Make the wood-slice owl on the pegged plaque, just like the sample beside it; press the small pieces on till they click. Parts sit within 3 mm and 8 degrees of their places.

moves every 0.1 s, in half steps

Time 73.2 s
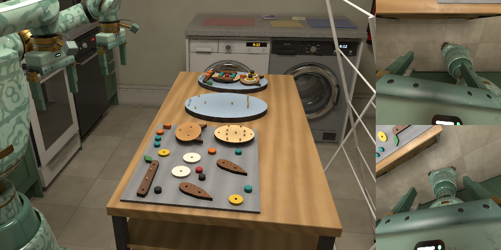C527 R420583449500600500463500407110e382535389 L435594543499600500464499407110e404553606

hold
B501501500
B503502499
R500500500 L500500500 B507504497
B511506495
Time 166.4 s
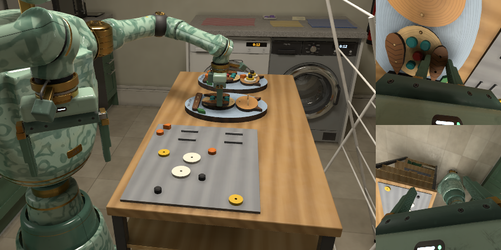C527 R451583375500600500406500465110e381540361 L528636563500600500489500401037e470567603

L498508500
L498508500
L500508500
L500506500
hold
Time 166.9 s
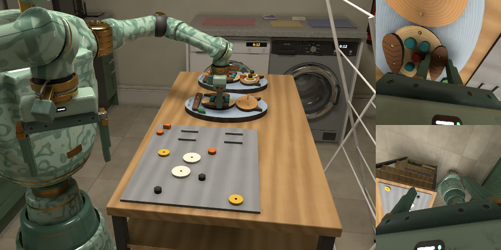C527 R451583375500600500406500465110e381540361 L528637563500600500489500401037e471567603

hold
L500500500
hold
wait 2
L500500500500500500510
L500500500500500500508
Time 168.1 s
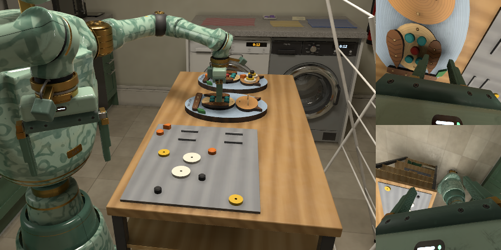C527 R451582375500600500406500465110e382540361 L528629560500600500489500401045e471566603

L485476386
L485490372500500500497
L483498370
L481500370498500500500
L481500370e562494418
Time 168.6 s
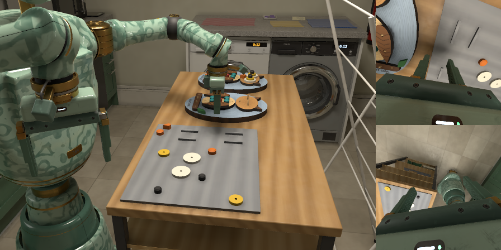C527 R451583375500600500406500465110e382540361 L524626527500600501489501401042e486567588

L481500370
L483498372
L481500372
L483508390498500500500
L488520414
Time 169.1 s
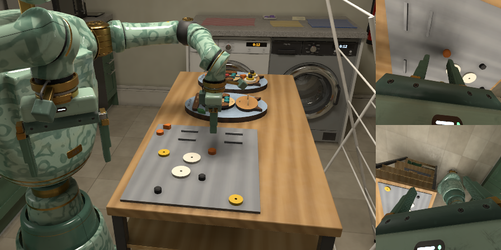C527 R451583374500600500406500465110e382540361 L520627494500600501489501401042e499565563

L493534450
L498544480
L500534496
hold
hold
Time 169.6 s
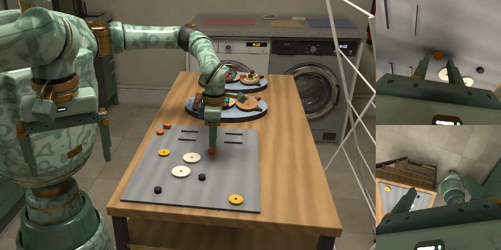C527 R451583375500600500406500465110e382540361 L519635487500600500489500401042e501570556

hold
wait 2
L500498502
L500498504
hold
hold
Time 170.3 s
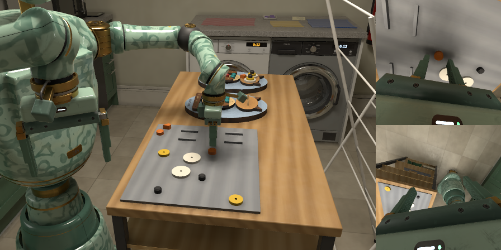C527 R451583375500600500406500465110e381540361 L519635488501600500489500401042e501569557

hold
L496518500
L494536498
L494540498
L498532500
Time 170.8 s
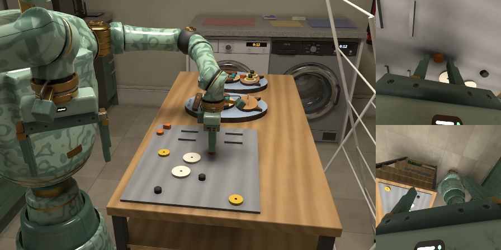C527 R451583375500600500406500465110e382540361 L518640488500600500489500401042e501573556

L498522502
L500510500500500500460
hold
hold
L498500500
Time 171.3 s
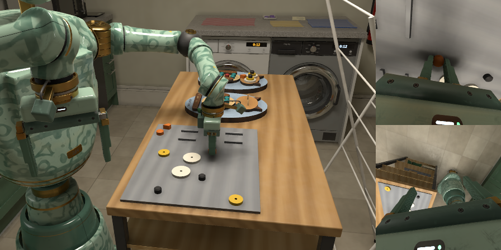C527 R451583375500600500406500465110e382540361 L518643488500600500489500401025e501574555

L498494500
L498470500
L498440506
L497420528
L495420556
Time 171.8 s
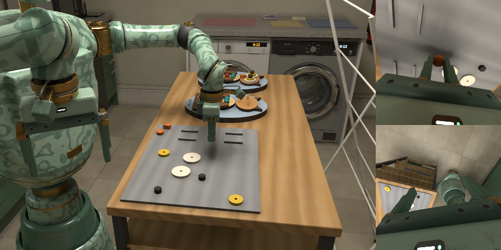C527 R451583374500600500406500465110e382540361 L518631491501600500489500401025e500569559

L492446588
L489478614
L487496628
L485500630
L485500630
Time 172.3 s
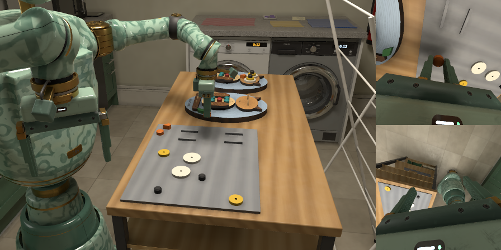C527 R451583375500600500406500465110e382540361 L514626522500600499489499401025e488566585

L487500630
L487500630
L485500630
L485500630502500500500
L485500628
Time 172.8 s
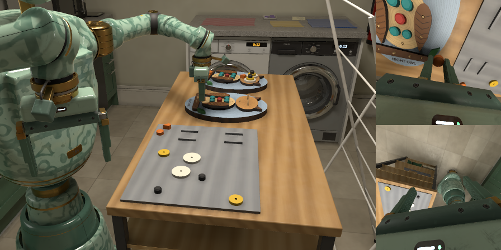C527 R451583375500600500406501465110e381540361 L511626555500600499489499401025e465566607

L487500630e409502546
L487500624e421506532
L489508608502500500500e433506524
L490518584e450504515
L493532550e476506507
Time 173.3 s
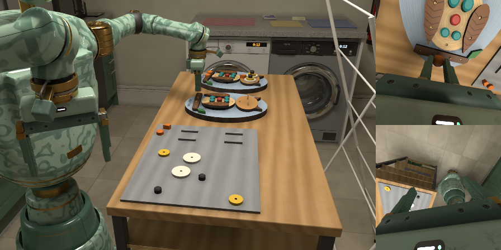C527 R451583375500600500406500465110e382540361 L508629583500600499489499401025e445567615

L496538520502500500500
L500526506
hold
hold
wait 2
L498500498
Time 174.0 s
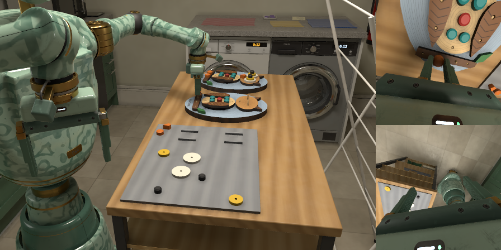C527 R451583375500600500406500465110e381540361 L507633584500600500489500401025e444567615

hold
hold
hold
L500500498
L498500494
L498502494
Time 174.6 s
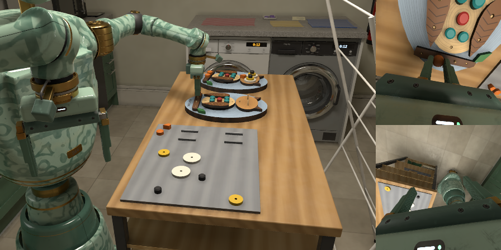C527 R451583375500600500406500465110e381540361 L507634583500600500489500401025e444567615

L500506498
L500510500
L500510500
L500510500
L498510500
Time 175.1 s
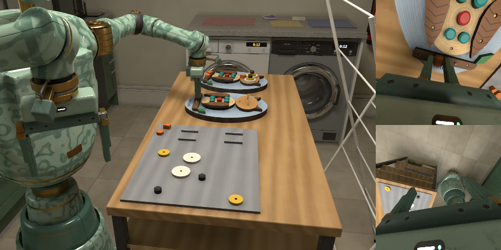C527 R451583375500600500406500465110e381540361 L507636583500600500489500401025e445567615

L498512500
L500512500
L500514500
L500518500
L500518500
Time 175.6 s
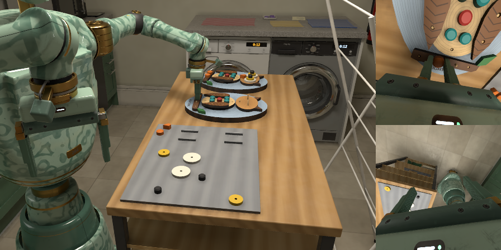C527 R451583375501600500406501465110e381540361 L507638583500600500489500401025e445567615

hold
L498510500
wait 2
L498504500
L498500500500500500510
L498498500
hold
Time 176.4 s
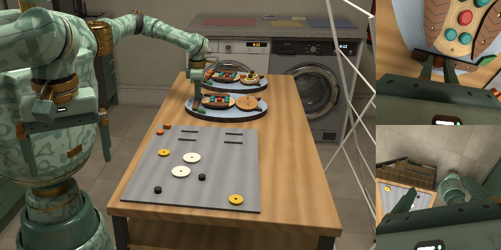C527 R451583375500600500406500465110e381540361 L507638583501600500489500401025e445567615

hold
hold
hold
L500498500
L500488500
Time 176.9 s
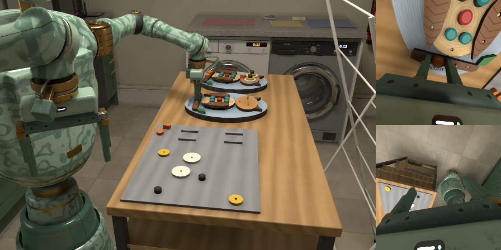C527 R451583375500600500406500465110e381540361 L507638583500600500489500401035e445567615

L500476500
L498474502
L498476502e498502500
L498486500e498506500
L500494500
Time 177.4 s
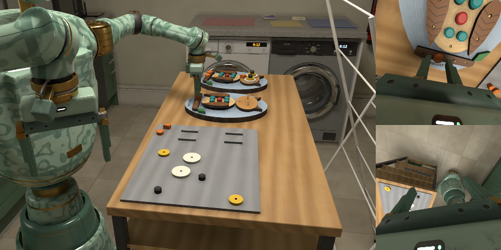C527 R451583375500600500406500465110e381540361 L507633583501600500489500401035e444567615

L500498500
hold
hold
L498500500500500500465
hold
hold
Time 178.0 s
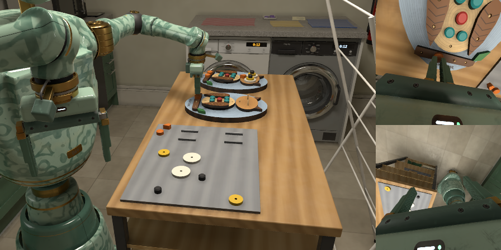C527 R451583375500600500406500465110e381540361 L507633583500600500489500401000e444567615

hold
L500500500
L500506500
L500512500
L500514500
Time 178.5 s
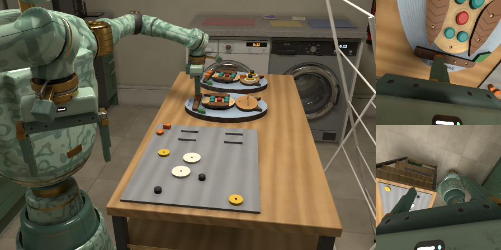C527 R451583375500600500406500465110e381540361 L507634583500600500489500401000e444567615

L500512500
L498510502
L498514502
L498520502500500502500
L498522502
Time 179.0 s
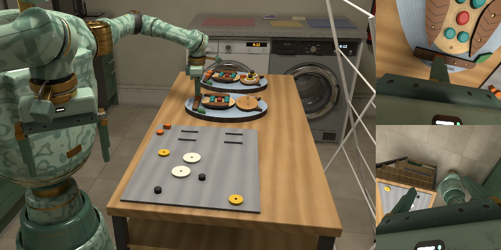C527 R451583374501600500406501465110e382540361 L507635583501600500489500401000e444567615

L500522502
hold
hold
L498510502
L498496500
L496468498
